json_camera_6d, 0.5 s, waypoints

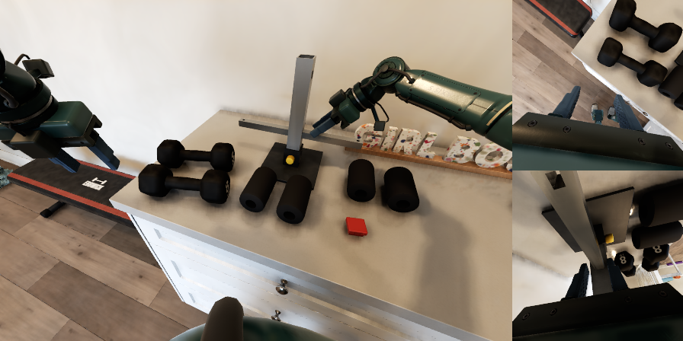R 173 -119 599, -60 43 68, -37 61 -70, 34. L -298 -13 380, -1 53 85, 100 -6 5, 62. Base. Head -7 40. Camera 442, 0 -77 -64
{"right": {"position": [0.173, -0.119, 0.599], "rotation": [0.714, 0.669, 0.206, -0.366, 0.608, -0.704], "gripper": 0.034}, "left": {"position": [-0.298, -0.013, 0.380], "rotation": [-0.075, -0.845, 0.529, 0.997, -0.059, 0.047], "gripper": 0.062}, "base": [0.000, 0.000, 0.000], "head": [-0.120, 0.699]}

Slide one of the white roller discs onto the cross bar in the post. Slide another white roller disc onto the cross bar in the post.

{"right": {"position": [0.196, -0.126, 0.566], "rotation": [0.863, 0.345, 0.370, -0.075, 0.811, -0.580], "gripper": 0.062}, "left": {"position": [-0.257, -0.026, 0.406], "rotation": [0.129, -0.900, 0.416, 0.984, 0.065, -0.165], "gripper": 0.062}, "base": [0.000, 0.000, 0.000], "head": [-0.121, 0.699]}
